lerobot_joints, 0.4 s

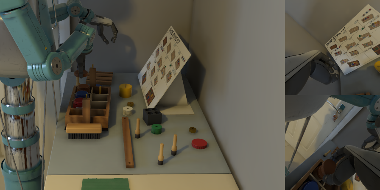R joints 20 -3 -65 93 31 -70 -26, 232 159 139, 0 0 -100, -5 100 0, 48, tips 15 15 124, 24 78 125, 6 78 125. L joints -24 9 17 134 6 -57 12, 352 367 214, 28 9 -95, -91 -28 -30, 12, tips 15 -33 125, 24 -61 126, 6 -60 125. Torso joints 456. Base. Camera 325 -1510 800, 9 91 -41, 100 -8 5
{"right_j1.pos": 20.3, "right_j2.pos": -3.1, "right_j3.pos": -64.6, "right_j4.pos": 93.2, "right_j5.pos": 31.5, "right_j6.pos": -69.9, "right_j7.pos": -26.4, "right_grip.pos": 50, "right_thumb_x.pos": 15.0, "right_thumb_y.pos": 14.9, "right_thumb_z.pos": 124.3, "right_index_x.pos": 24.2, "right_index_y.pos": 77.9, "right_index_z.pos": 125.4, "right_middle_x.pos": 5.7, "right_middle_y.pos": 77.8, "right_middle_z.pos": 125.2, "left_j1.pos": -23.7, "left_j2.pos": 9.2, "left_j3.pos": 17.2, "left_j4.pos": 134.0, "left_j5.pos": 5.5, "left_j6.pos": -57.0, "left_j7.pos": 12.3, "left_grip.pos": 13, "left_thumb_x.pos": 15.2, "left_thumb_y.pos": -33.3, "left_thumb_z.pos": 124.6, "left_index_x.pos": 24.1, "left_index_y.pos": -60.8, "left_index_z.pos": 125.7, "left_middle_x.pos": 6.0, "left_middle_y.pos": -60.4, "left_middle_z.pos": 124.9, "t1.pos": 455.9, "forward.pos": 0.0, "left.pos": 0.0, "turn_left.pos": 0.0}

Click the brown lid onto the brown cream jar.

{"right_j1.pos": 26.4, "right_j2.pos": -3.2, "right_j3.pos": -73.7, "right_j4.pos": 81.5, "right_j5.pos": 35.0, "right_j6.pos": -56.0, "right_j7.pos": -21.5, "right_grip.pos": 35, "right_thumb_x.pos": 17.4, "right_thumb_y.pos": 41.5, "right_thumb_z.pos": 119.1, "right_index_x.pos": 22.9, "right_index_y.pos": 64.6, "right_index_z.pos": 123.4, "right_middle_x.pos": 5.5, "right_middle_y.pos": 64.5, "right_middle_z.pos": 122.0, "left_j1.pos": -23.7, "left_j2.pos": 9.2, "left_j3.pos": 17.2, "left_j4.pos": 133.9, "left_j5.pos": 5.6, "left_j6.pos": -56.9, "left_j7.pos": 12.3, "left_grip.pos": 13, "left_thumb_x.pos": 14.5, "left_thumb_y.pos": -33.1, "left_thumb_z.pos": 124.7, "left_index_x.pos": 24.2, "left_index_y.pos": -60.3, "left_index_z.pos": 125.8, "left_middle_x.pos": 6.0, "left_middle_y.pos": -60.3, "left_middle_z.pos": 124.9, "t1.pos": 456.7, "forward.pos": -0.1, "left.pos": -0.2, "turn_left.pos": 0.0}
